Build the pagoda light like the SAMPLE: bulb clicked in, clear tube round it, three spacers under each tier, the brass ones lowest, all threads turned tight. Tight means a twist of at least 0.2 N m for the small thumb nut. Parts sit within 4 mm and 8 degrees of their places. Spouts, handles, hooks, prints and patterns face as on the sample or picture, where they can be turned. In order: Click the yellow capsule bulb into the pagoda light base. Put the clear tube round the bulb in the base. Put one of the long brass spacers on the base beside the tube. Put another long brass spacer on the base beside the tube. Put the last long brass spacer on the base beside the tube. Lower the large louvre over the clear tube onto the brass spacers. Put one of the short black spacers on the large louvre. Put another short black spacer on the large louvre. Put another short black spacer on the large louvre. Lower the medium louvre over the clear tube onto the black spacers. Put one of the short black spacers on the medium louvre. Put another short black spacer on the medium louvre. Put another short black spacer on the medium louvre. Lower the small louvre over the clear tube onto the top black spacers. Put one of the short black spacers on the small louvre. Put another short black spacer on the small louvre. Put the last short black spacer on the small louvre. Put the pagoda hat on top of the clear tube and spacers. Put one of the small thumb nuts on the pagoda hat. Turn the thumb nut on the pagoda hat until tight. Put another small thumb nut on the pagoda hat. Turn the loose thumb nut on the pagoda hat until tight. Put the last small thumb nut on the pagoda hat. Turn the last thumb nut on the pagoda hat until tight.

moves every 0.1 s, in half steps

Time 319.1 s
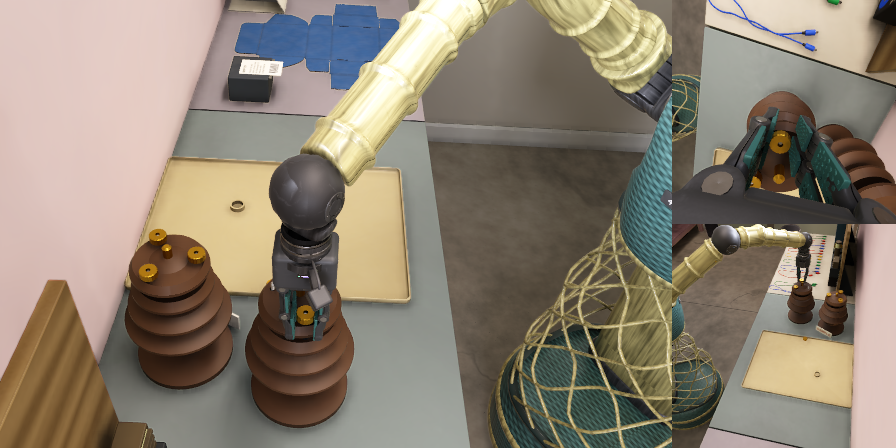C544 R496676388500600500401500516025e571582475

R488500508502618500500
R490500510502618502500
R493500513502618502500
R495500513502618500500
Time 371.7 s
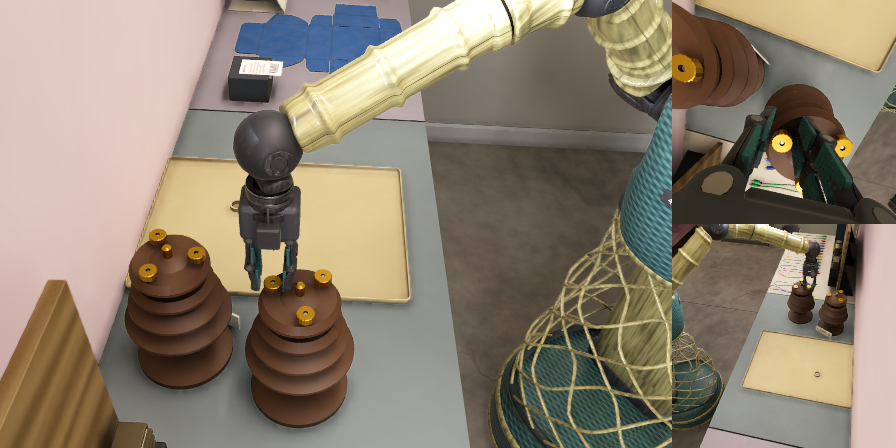C544 R484676410500600500600500503033e589578454

R498498500500460500500
R498500498500460500500
R496500499500462500500
R494500497500456500500
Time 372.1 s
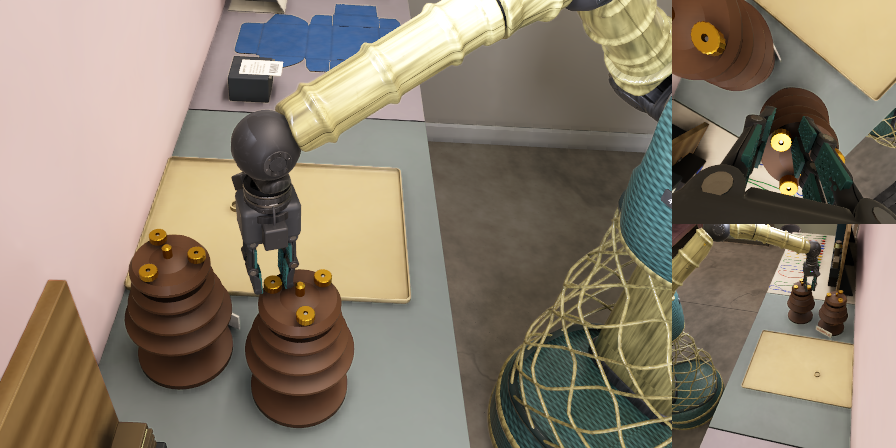C544 R483676409500600500594500533033e586578458

R493498497502428500500
R491498492500398500500
R492500490500386500500
R492500488500382500500
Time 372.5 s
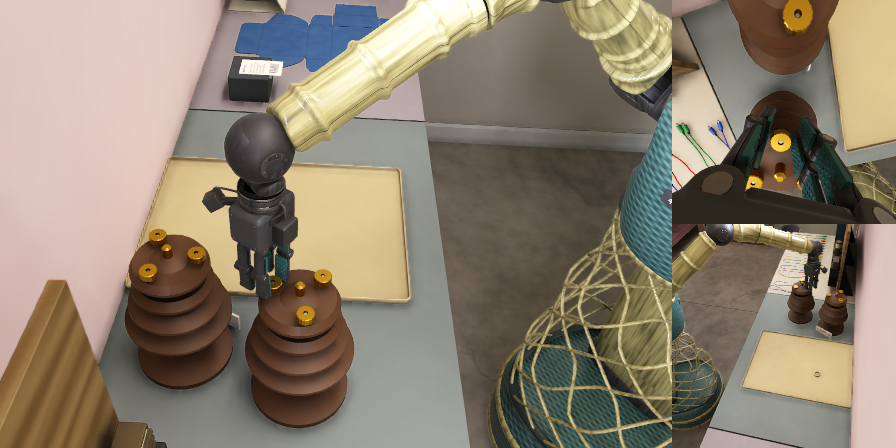C544 R481676408499600500546500589033e580578465

R496498487500382500500
R501500486500382500500e463510544
R503500486500382500500
R505498487500380500500
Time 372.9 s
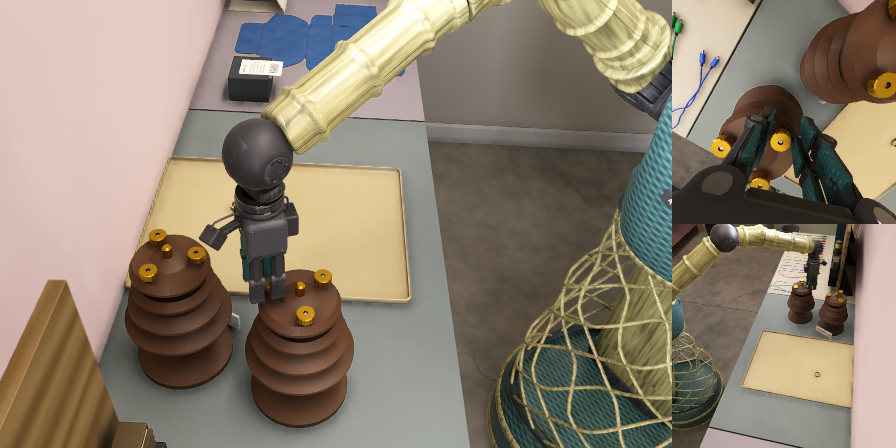C544 R481676405499600500459499591033e572581474

R508498487500382500500
R512500488500382500500
R514500492500382500500
R513500496500392498486
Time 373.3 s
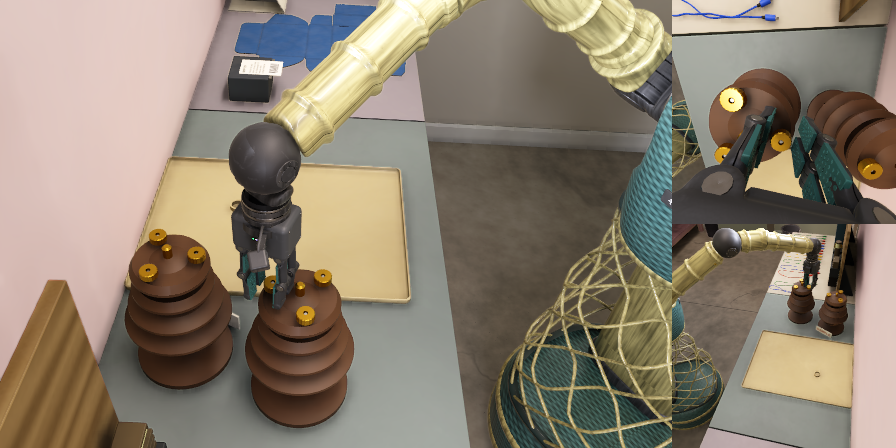C544 R483676403499600500403499526033e567583481

R506500499500442498500
R500500498500500500500
R494500501500558500500
R489500504500598500500e517492475
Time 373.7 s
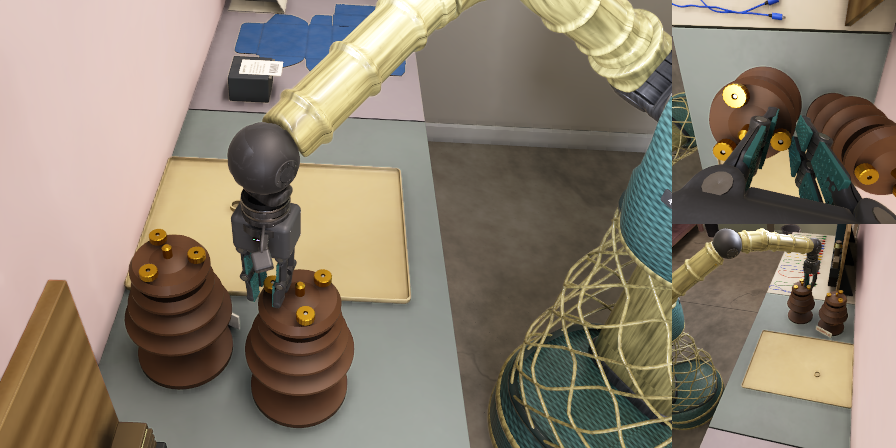C544 R483676403500600501408500539025e566583482

R489500506500616502492e520490469
R490500508500614502500e524490468
R502500498500484500500e497502504
hold
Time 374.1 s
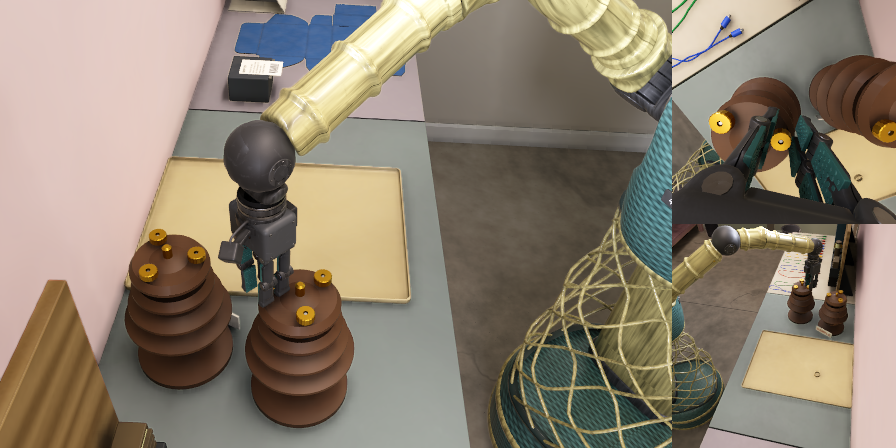C544 R482676404500600501425499567025e569582478

hold
hold
hold
R500498500500522500490
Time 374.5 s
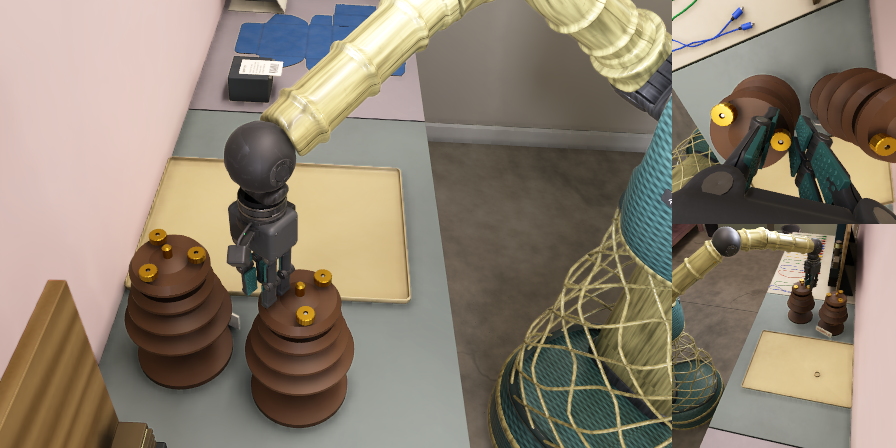C544 R482676404500600500423500563025e568582479

R498498502500542500500
R500496502500534500500
hold
hold
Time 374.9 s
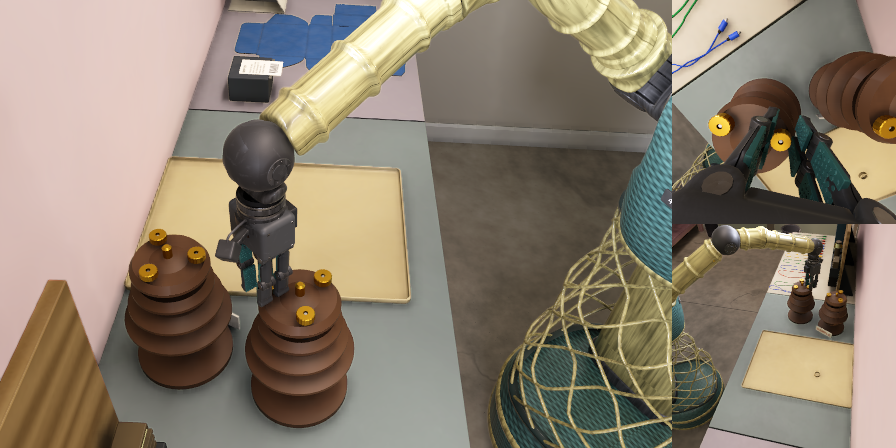C544 R481676404500600500435500576025e569582477

hold
hold
R502496498500504500510
R502496498500504500507
hold
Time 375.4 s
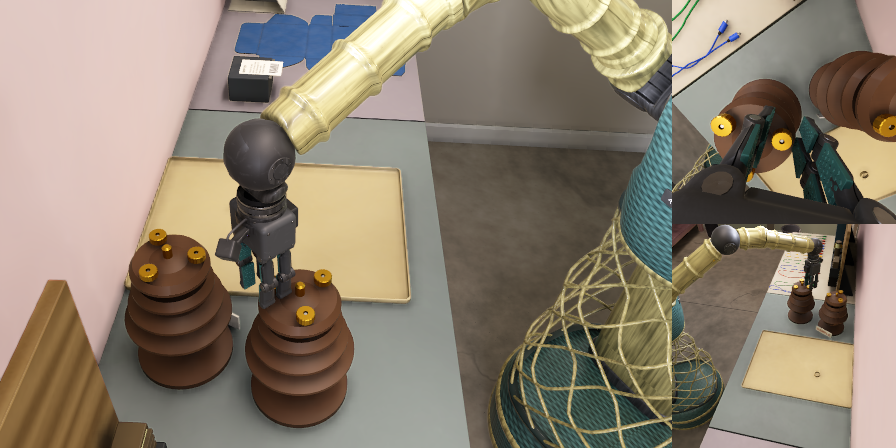C544 R482676404500600500436500576035e569581477

hold
R500502502
hold
hold
hold
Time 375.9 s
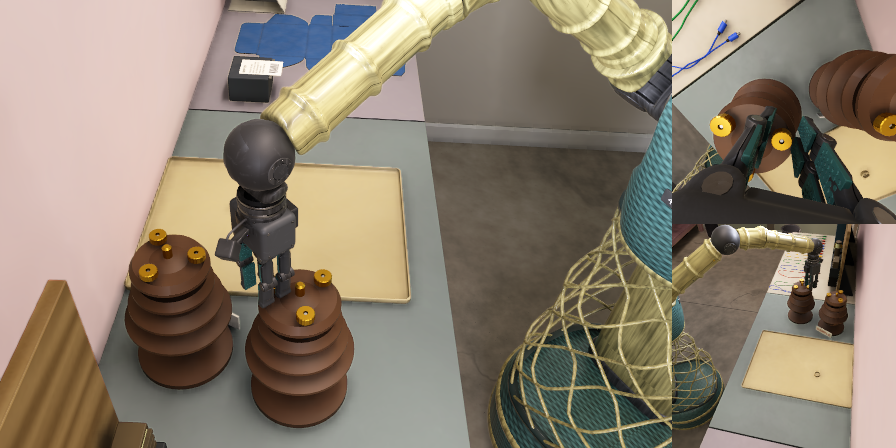C544 R482676404500600500436500577032e569581477

R500488500
R500474500500500500540
R506452501500500500540
R514436503500498500540
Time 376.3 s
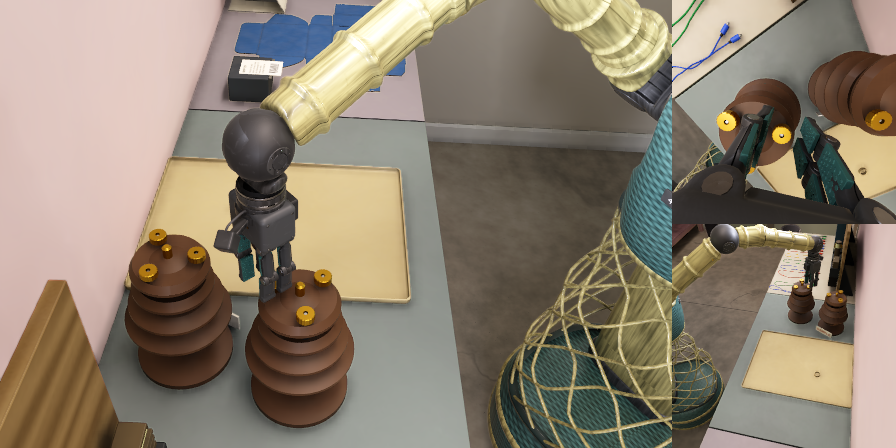C544 R482670404500600500436500577048e571579478

R532430512500498500540
R551434520500500500517
R559442521
R557456521
